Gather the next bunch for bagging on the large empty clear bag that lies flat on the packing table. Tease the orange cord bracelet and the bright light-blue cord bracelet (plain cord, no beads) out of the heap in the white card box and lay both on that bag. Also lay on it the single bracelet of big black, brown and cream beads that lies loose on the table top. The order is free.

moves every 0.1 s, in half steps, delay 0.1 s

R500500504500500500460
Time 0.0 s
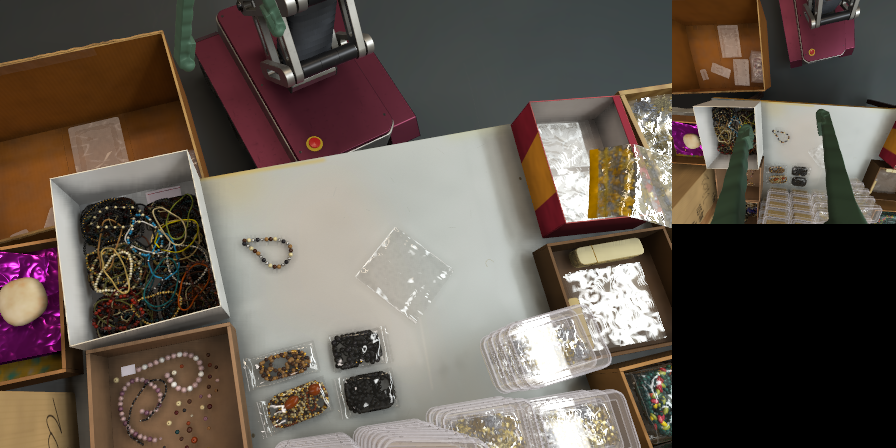C570 R480616344500600500587500550096e497506420

R500504496500502500460
R506514484500504500460
R513530466500508500460
R519544452500512500465
R525554440500516500500
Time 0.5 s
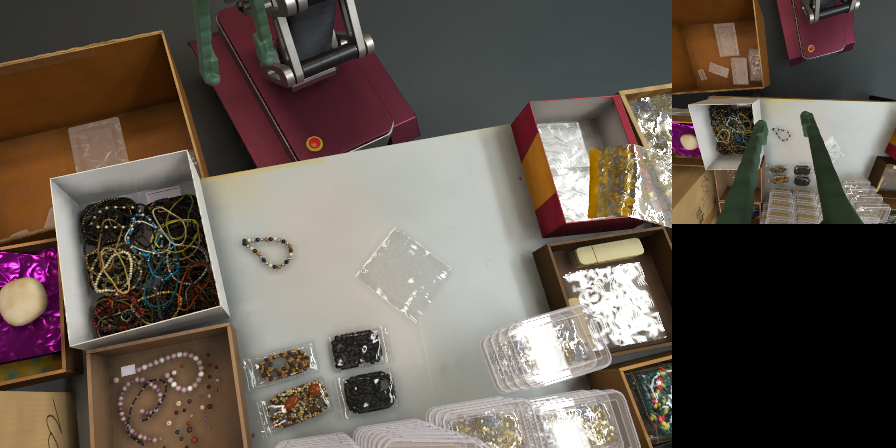C570 R483622336500600501590500544029e498512413

R527560432498518500500
R529564430498520500500
R529568432498520500500
R529574436498518500500
R529576442496518500500
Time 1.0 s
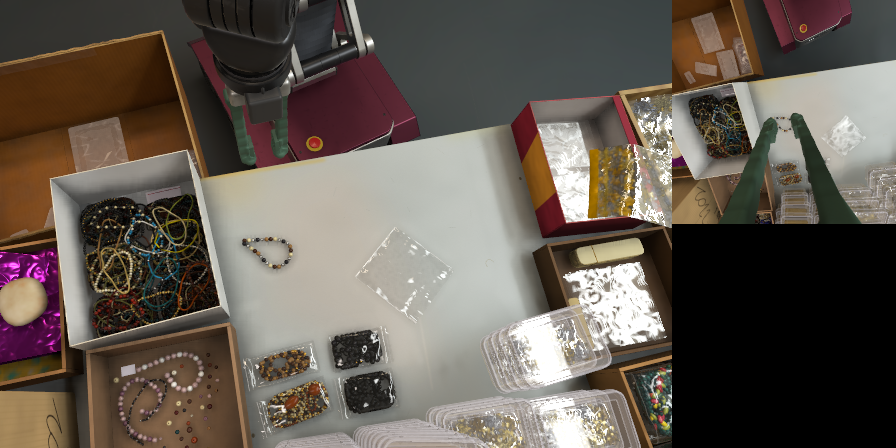C570 R491641317500600502596500528022e502532395

R527578448496518500500
R527582454498518498500
R521574462498516498500
R516562472498514500500
R510546482496510500500
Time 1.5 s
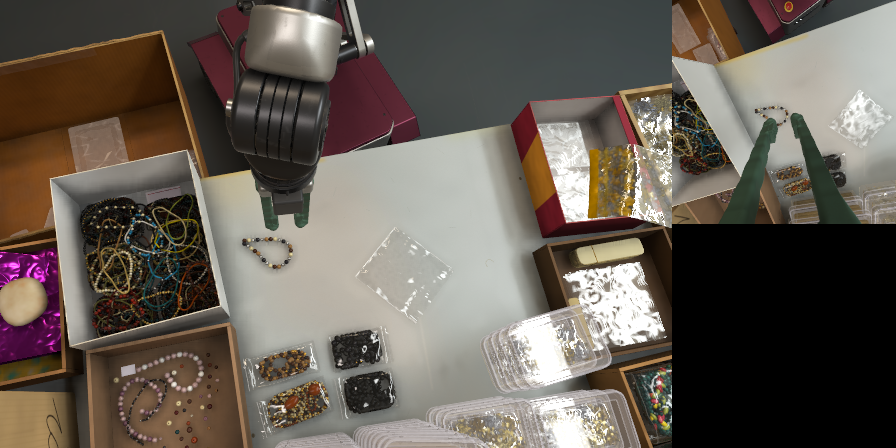C570 R497661304500600502599500513022e505555384

R504538490
R498532494
R498528496
R498518500
hold
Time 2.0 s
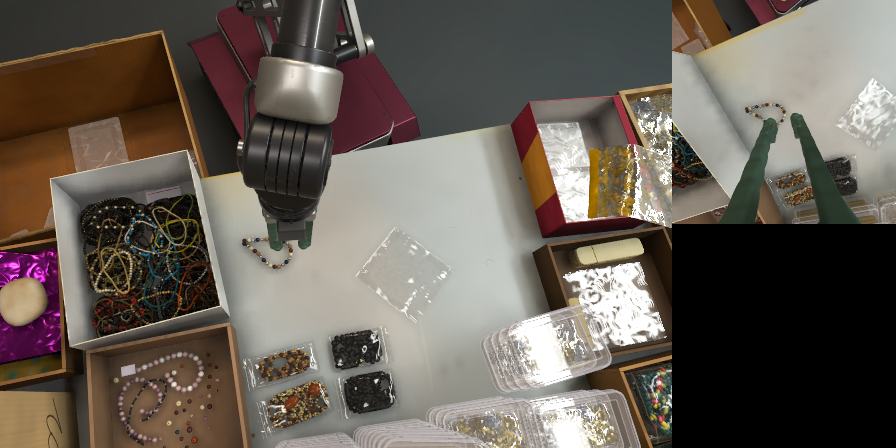C570 R498670301500600500599500511022e505564381

R498498506
R498498506
hold
R498508506
R498524508
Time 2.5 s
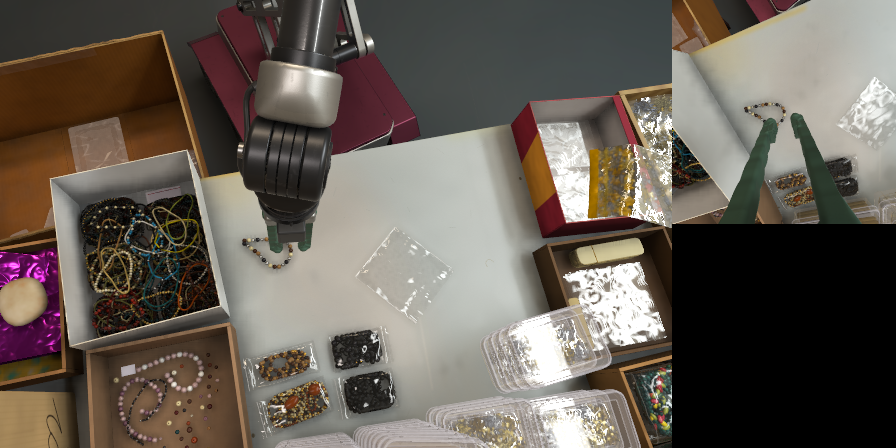C570 R498671301500600500599500511022e505564381

R498538508
R498542508
R498540508
R498528506
R498522508
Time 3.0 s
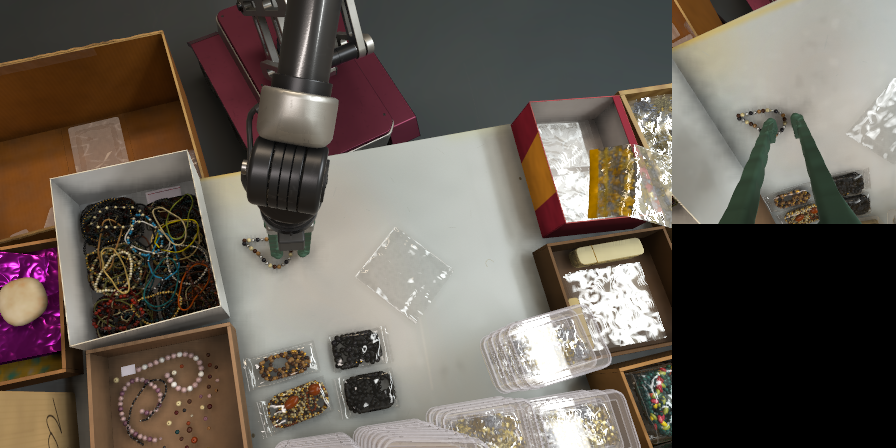C570 R498681302500600500599500511022e504572380

R498518506
R498514506
R498514506500500500490
R498514506500500500490
R498514506500500500490
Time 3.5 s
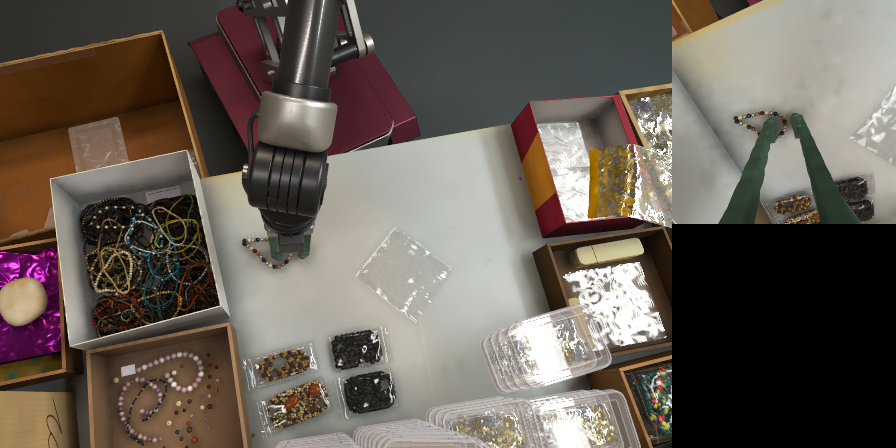C570 R498682302500600500599500511017e504573380

R498514506500500500492
R498514506500500500493
R498514506500500500493
hold
hold
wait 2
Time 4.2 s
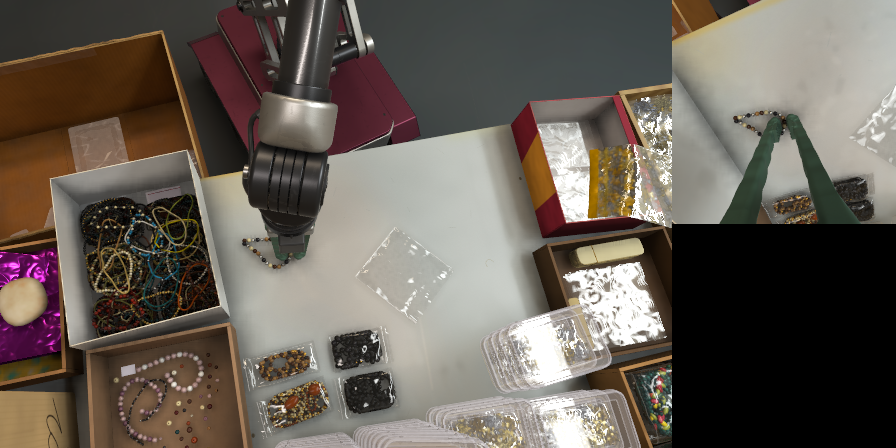C570 R498682301500600500599500511009e504573380

hold
hold
hold
hold
hold
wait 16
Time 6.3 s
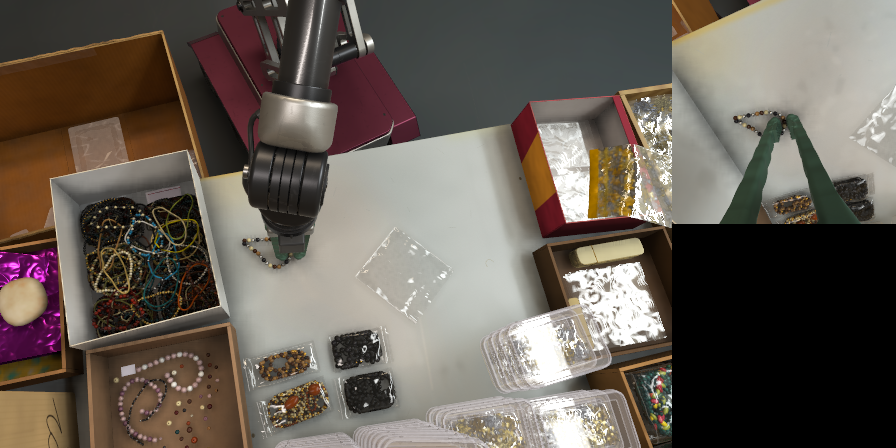C570 R498682301500600500599500511009e504573380

hold
hold
hold
hold
hold
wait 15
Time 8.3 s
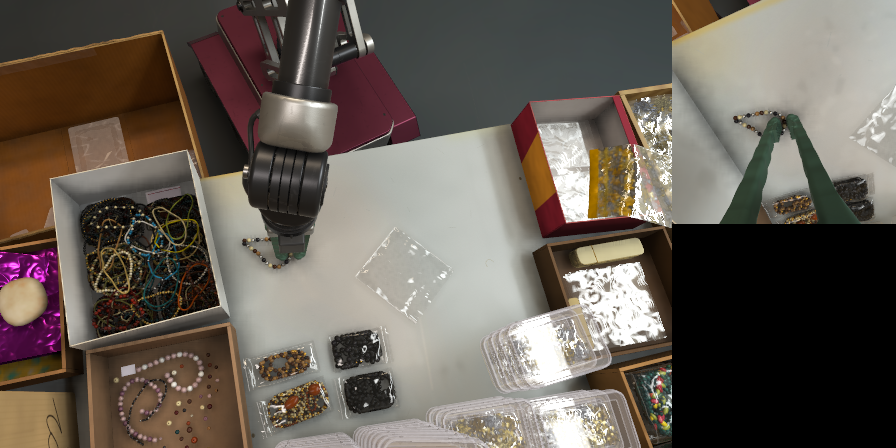C570 R498682301500600500599500511009e504573380

hold
R500496506498504498500
R504478504496510498500
R508448502494518496495
R512424502492522494500
R516416500490526494500
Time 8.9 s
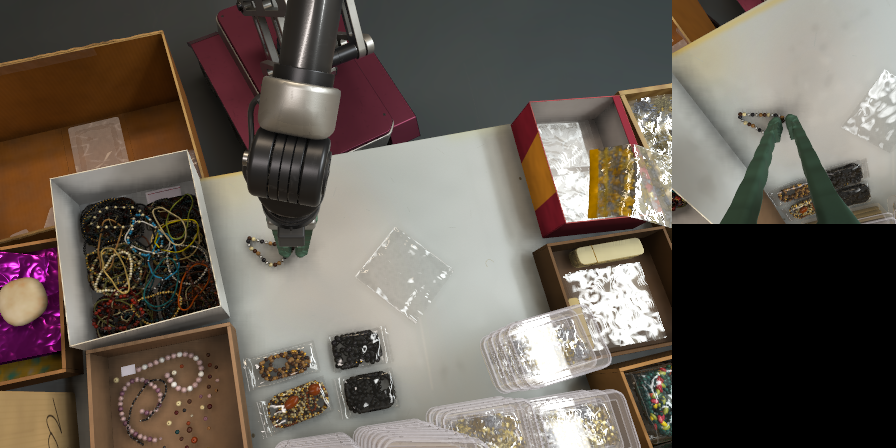C570 R500673301502600496600498499004e505562382

R524420498490530494500
R540432495490532492500
R554448495490532492500
R570474493490532492500
R584494491490532494500
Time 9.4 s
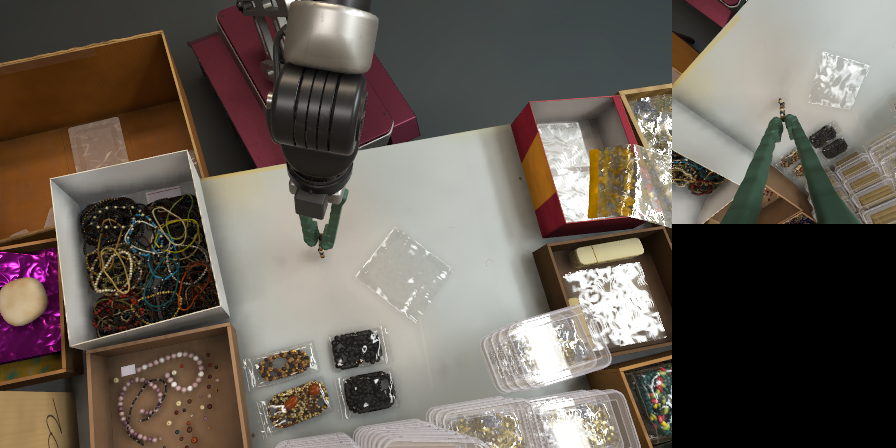C570 R513658299506599485595490471004e513548387

R590508489488530494500
R588514489488528494500
R572520489492522494500
R556526487494514496500
R538532485496506498500
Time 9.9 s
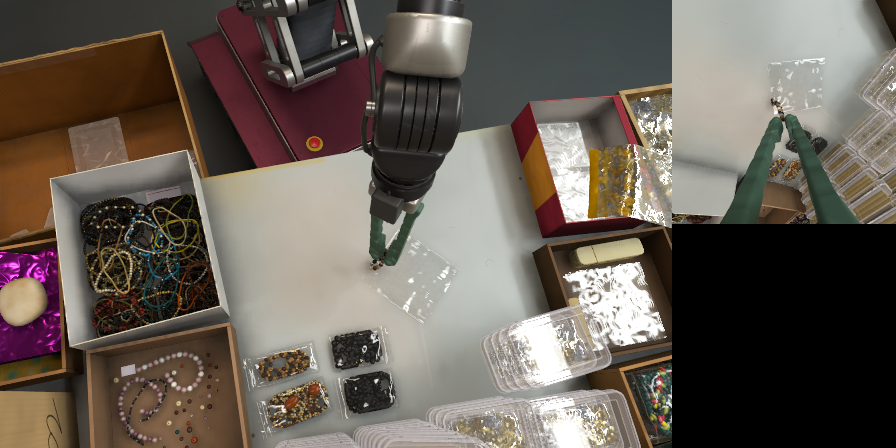C570 R534663294505597476586483451004e527552388

R530538484
R524540484
R524540484
R524538486
R524536488
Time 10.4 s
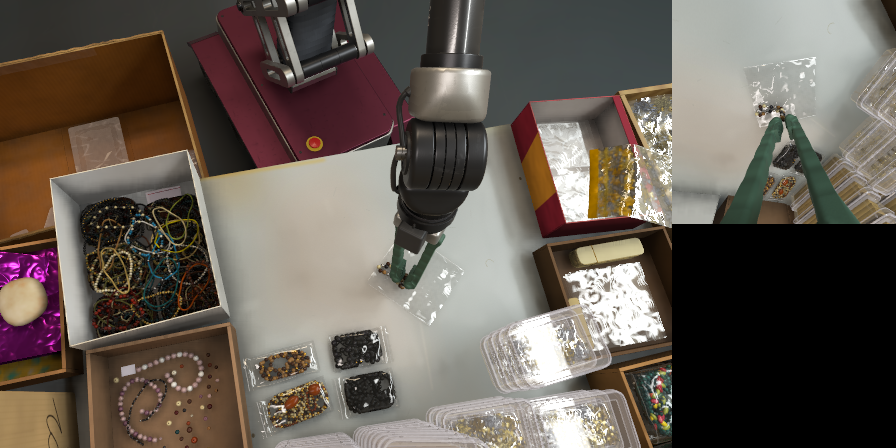C570 R542674288505597475585483450004e531568385

R520530492
R514522496500500498512
R504510502
hold
hold
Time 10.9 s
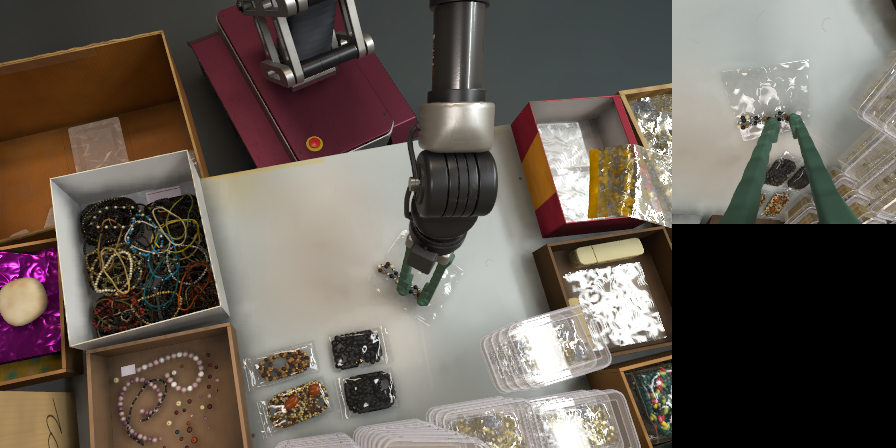C570 R546680286506597476585482450016e531578383

hold
R496496508
hold
hold
hold
hold
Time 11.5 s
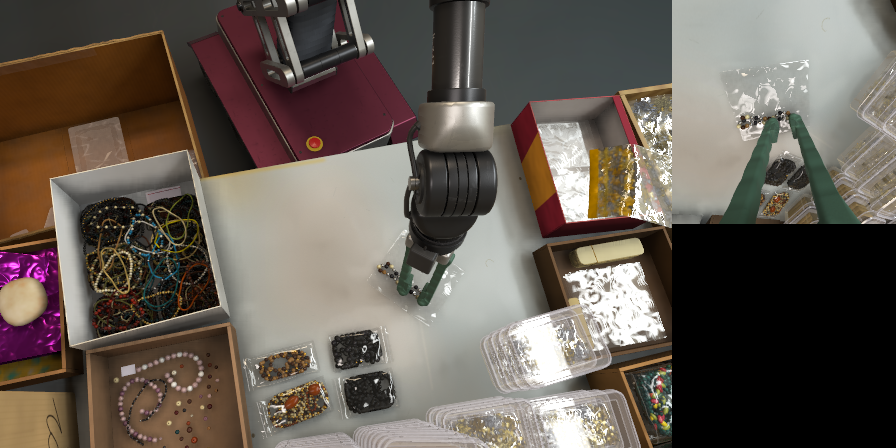C570 R546680285506597476585482450016e531578383

R494496510
R494494510
hold
hold
hold
R494480508498498502500
